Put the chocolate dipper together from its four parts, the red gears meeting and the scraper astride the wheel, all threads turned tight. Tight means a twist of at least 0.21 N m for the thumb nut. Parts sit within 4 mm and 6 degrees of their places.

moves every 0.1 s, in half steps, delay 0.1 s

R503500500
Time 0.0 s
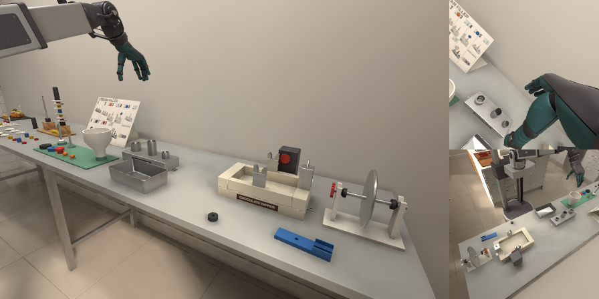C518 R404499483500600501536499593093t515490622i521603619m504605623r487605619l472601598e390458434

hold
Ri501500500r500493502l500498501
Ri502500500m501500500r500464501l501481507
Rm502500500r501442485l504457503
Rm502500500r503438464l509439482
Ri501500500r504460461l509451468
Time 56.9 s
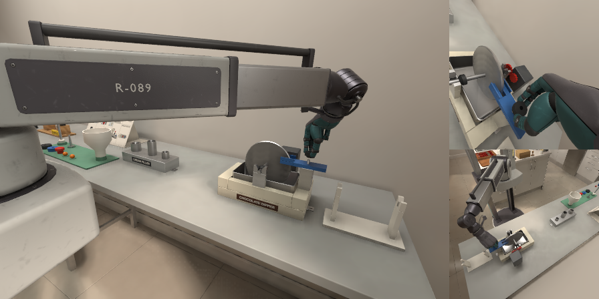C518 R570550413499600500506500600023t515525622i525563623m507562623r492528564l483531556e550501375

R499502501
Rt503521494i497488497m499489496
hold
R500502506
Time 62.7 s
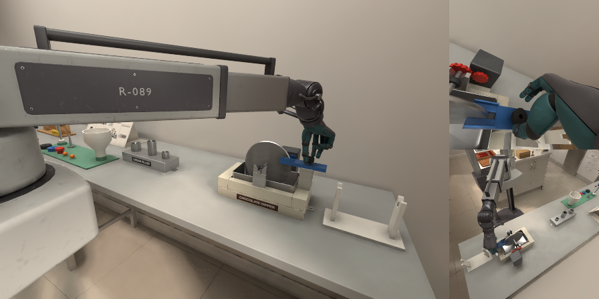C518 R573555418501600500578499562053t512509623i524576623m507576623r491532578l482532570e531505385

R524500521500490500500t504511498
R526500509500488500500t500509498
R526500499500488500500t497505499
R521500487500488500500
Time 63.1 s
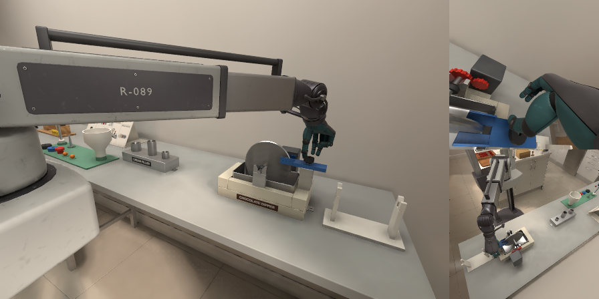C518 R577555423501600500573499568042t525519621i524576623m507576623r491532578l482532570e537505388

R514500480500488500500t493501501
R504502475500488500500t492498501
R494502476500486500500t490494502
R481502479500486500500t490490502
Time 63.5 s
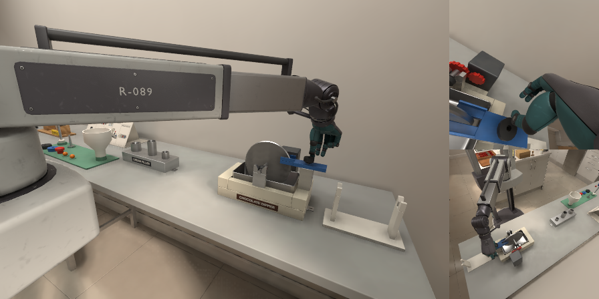C518 R580555420501600500567499574032t522529620i524576623m507576623r491532578l482532570e541505384

R474504483500488500500t492486503
R468504494500488500500t497484503
R469502504500488500500t501485502
R477502507t505489501
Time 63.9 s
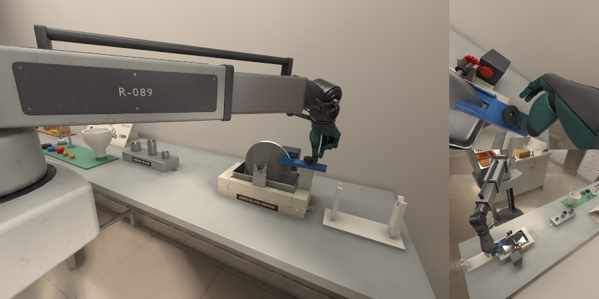C518 R576555416501600500560499580039t507522621i524576623m507576623r491532578l482532570e539505380

Rt509495501
Rt509499501
R498500504t509502500
Rt508504500
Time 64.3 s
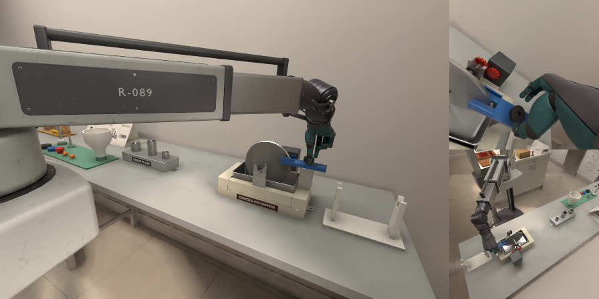C518 R573555416501600501557499582050t511511623i524576623m507576623r491532578l482532570e537505380

Rt507506499
Rt506508499
Rt504509499
Rt503510499
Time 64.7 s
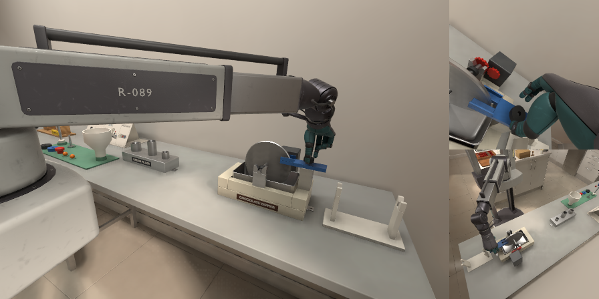C518 R573555416501600500557499582049t516512623i524576623m507576623r491532578l482532570e537505380

Rt502511498
R499500508500500500500t502512498
R492500518500498500500t502513498
R490500528500496500500t502514498
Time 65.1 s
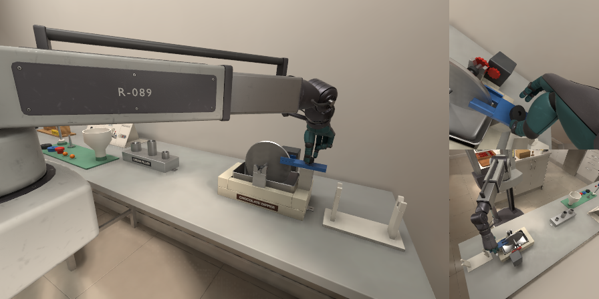C518 R573555416501600500557499582049t517513623i524576623m507576623r491532578l482532570e537505380

R495500534500494500500t501516497
R507500532500494500500t499517497
R517500528500494500500t497515497
R524500519t495509498
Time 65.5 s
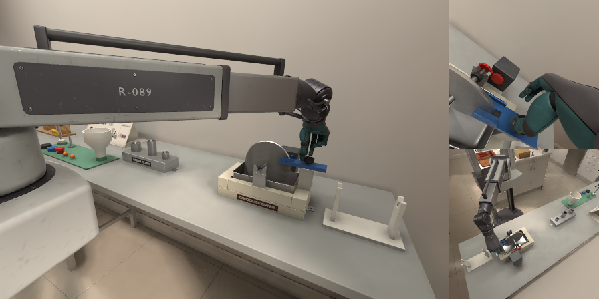C518 R571555422501600500554499584040t521521621i524576623m507576623r491532578l482532570e537505384

R528502507500496500500t494504499
R524500497500494500500t497494502
R519500488500494500500t499490502
R514500482500494500500
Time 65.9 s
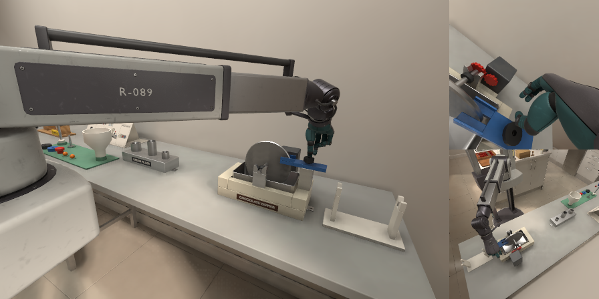C518 R576555424501600500551499586032t515529620i524576623m507576623r491532578l482532570e543505386

R506502476500494500500t500492501
R495502473500494500500t499491502
R483502475500496500500t499488502
R474502483500496500500t502487503
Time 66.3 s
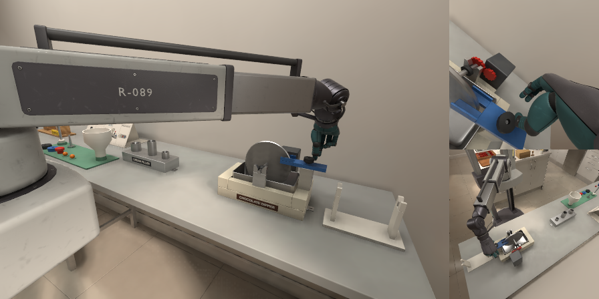C518 R578555420501600500548499588034t515527620i524576623m507576623r491532578l482532570e545505381

R469502492500494500500t504487502
R467502505500494500500t508489502
R469500516500496500500t510494501
R477500525500496500500t509500500
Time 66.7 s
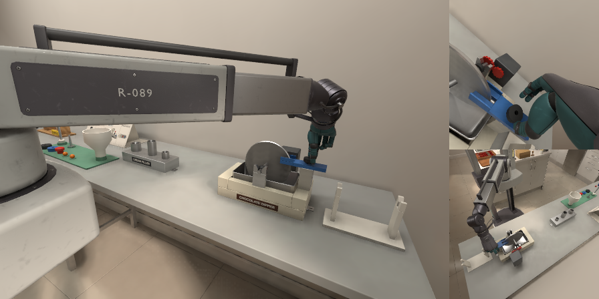C518 R573555417501600501543499590049t510512622i524576623m507576623r491532578l482532570e541505379

R488502532500496500500t508504499
R499502533500494500500t505507499
R510500529t501508499
R518500524500496500500t498509499
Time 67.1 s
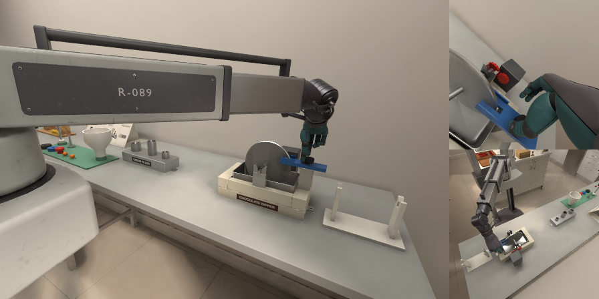C518 R570555422501600500540499592051t521510623i524576623m507576623r491532578l482532570e540505383

R525500513500494500500t495510499
R528500502500494500500t493510499
R526502490500494500500
R521502481500494500500t490501499
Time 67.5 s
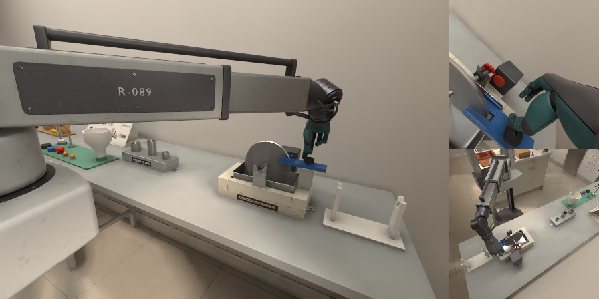C518 R574555425501600500537499593039t524522621i524576623m507576623r491532578l482532570e545505385

R513502475500494500500t490497500
R500502473500494500500t491493501
R489504475500494500500t493490502
R480504480500494500500t497488502
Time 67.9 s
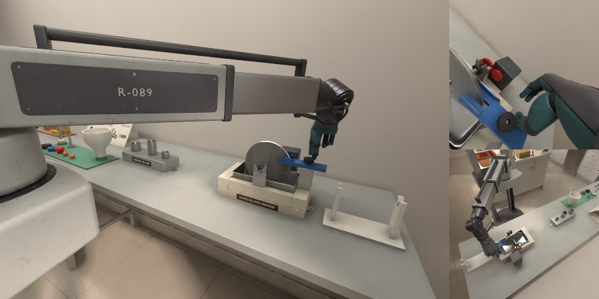C518 R577555420501600501533499594033t513529620i524576623m507576623r491532578l482532570e548505382

R474502488500494500500t500487502
R473502494t504489502
R482502500t507492502
Rt510497501
